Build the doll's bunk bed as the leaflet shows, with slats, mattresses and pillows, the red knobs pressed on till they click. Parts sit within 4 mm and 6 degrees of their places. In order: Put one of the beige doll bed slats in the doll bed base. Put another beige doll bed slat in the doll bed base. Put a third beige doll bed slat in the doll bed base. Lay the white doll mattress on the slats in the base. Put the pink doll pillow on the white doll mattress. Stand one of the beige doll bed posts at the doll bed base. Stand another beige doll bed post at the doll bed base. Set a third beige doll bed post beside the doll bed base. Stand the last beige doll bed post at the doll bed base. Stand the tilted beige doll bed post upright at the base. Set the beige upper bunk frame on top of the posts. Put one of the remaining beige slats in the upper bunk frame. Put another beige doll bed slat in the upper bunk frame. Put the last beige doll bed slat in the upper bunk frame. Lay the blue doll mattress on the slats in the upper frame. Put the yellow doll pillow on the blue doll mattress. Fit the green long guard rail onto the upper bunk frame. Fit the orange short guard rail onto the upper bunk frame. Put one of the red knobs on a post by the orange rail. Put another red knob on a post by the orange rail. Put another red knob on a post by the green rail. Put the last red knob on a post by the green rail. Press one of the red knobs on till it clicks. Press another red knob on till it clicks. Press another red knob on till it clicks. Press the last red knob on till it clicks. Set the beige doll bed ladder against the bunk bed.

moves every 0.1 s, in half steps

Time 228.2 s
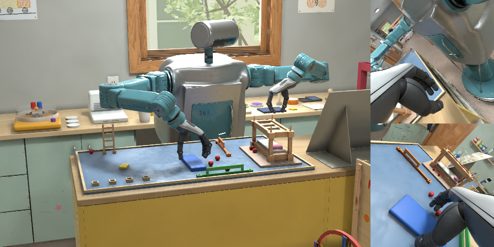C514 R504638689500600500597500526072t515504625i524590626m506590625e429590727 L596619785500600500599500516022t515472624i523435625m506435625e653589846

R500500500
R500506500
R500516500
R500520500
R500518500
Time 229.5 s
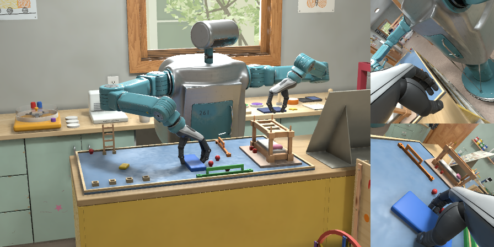C514 R504642689500600500597500526056t515510625i524581626m506581626e429592727 L596619785500600500599500516022t515472624i523435625m506435625e653589846

Ri500495500m500501500
Rt500502500i500499500m500498500
Rt500511499i500498499m500495499
R500498500t501517498i499495499m500492498
R503488500t501517498i499493499m500492498
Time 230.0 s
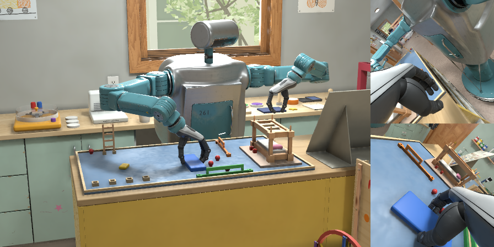C514 R503642689500600500597500526054t515511624i524580625m506580625e429592727 L596619785500600500599500516022t515472624i523435625m506435625e653589846

R510472502t501517498i499491499m500490498
R529452509
R549438516500502500500
R568434520
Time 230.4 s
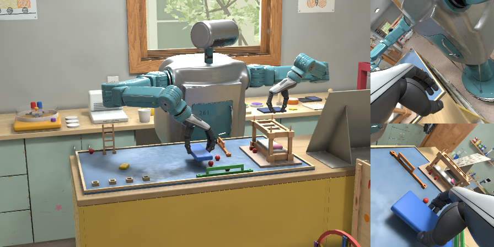C514 R511631691500600500597500525053t515512624i524579625m507579625e431589726 L596619785500600500599500516022t515472624i523435625m506435625e653589846

R581434525e548464479
R588438527500502500500e558458478
R590442527500504500500
R593446527
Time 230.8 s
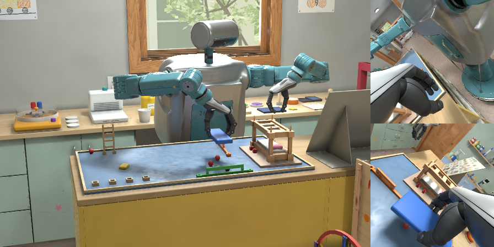C514 R527620696500600500597500524053t515511624i524579625m507579625e443581722 L596619785500600500599500516022t515472624i523435625m506435625e653589846

R595448529500502500500
R595450529500502500500
R595452529499504498500e578464495
R597456529e581466501
